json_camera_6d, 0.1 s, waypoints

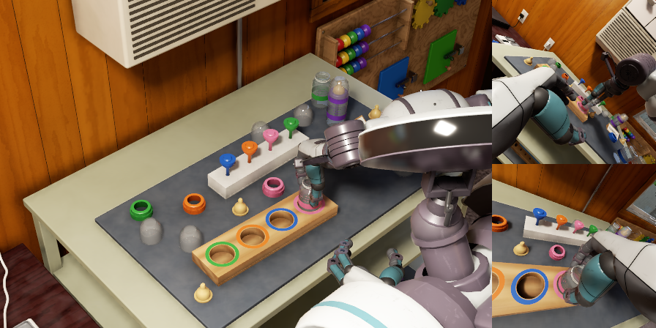R 144 54 1738, -6 75 66, -22 -65 72, 49, tips 21 21 153, 30 90 155, 6 90 155. L 246 177 1532, 16 -46 87, 99 12 -12, 68, tips 21 -14 153, 30 -102 155, 6 -102 154. Base. Camera 1269, 1 -76 -66
{"right": {"position": [0.144, 0.054, 1.738], "rotation": [-0.975, 0.102, -0.198, -0.216, -0.655, 0.724], "gripper": 0.049, "thumb": [0.021, 0.021, 0.153], "index": [0.030, 0.090, 0.155], "middle": [0.006, 0.090, 0.155]}, "left": {"position": [0.246, 0.177, 1.532], "rotation": [0.048, -0.881, -0.471, 0.985, 0.120, -0.123], "gripper": 0.068, "thumb": [0.021, -0.014, 0.153], "index": [0.030, -0.102, 0.155], "middle": [0.006, -0.102, 0.154]}, "base": [0.000, 0.000, 0.000]}

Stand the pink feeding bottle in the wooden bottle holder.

{"right": {"position": [0.143, 0.020, 1.712], "rotation": [-0.975, 0.101, -0.199, -0.216, -0.655, 0.724], "gripper": 0.063, "thumb": [0.021, 0.015, 0.153], "index": [0.030, 0.099, 0.155], "middle": [0.006, 0.099, 0.155]}, "left": {"position": [0.246, 0.176, 1.532], "rotation": [0.049, -0.882, -0.469, 0.984, 0.122, -0.127], "gripper": 0.068, "thumb": [0.022, -0.014, 0.153], "index": [0.030, -0.102, 0.155], "middle": [0.006, -0.103, 0.154]}, "base": [0.000, 0.000, 0.000]}
